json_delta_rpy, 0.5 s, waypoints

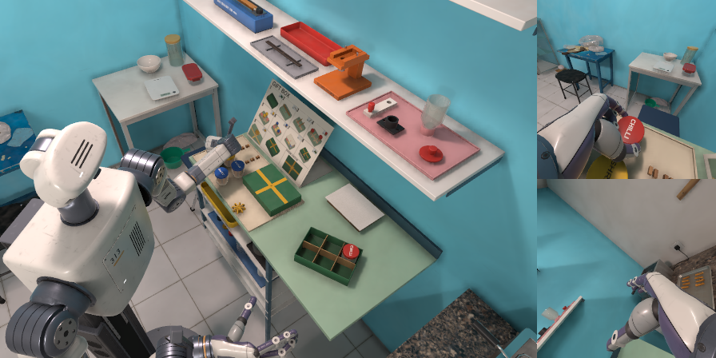R 500 -82 428, 50 86 3, 86 -50 8, 96, tips 15 -12 123, 21 106 124, 4 106 125, -13 107 122, -28 104 102. L 74 802 63, 2 64 -77, 100 -3 0, 34, tips 15 -12 125, 15 -79 126, 6 -44 68, -10 -40 60, -21 -40 55. Camera 562 -422 1248, -14 66 -74, 98 22 1

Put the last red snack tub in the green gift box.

{"left": {"position": {"x": 15.7, "y": -14.7, "z": 78.5}, "rotation": {"roll": 0.0, "pitch": 0.0, "yaw": -3.1}, "grip": 0.21, "thumb": {"thumb_x": 0.9, "thumb_y": -13.9, "thumb_z": -1.2}, "index": {"index_x": 1.1, "index_y": 13.6, "index_z": -1.5}, "middle": {"middle_x": 0.0, "middle_y": 0.0, "middle_z": -4.0}, "ring": {"ring_x": 0.0, "ring_y": -1.0, "ring_z": -2.6}, "little": {"little_x": 0.0, "little_y": -1.2, "little_z": -2.2}}}
